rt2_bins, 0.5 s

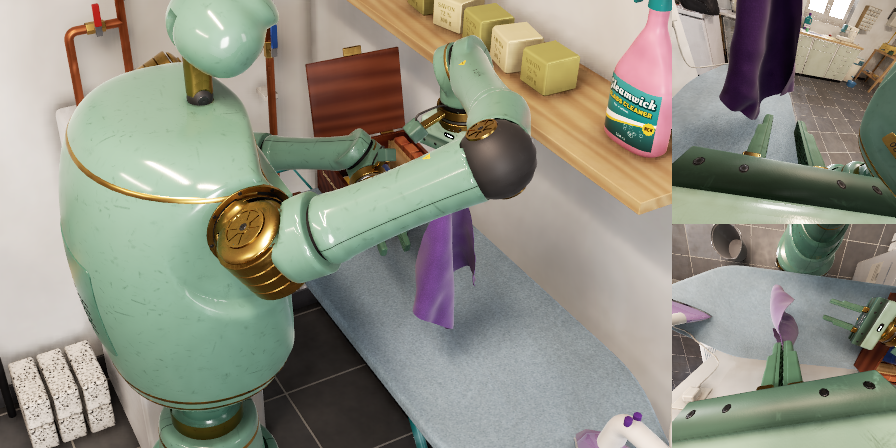R 401 -114 1199, 0 -1 -100, -39 92 -1, 2. L 358 -1 1031, -12 -93 -34, -99 12 1, 31. Base. Camera -268 -1173 2016, 33 75 -58, 91 -41 -1

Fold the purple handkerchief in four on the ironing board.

0 128 128 128 128 128 128 245 128 128 128 128 128 128 183 128 128 128
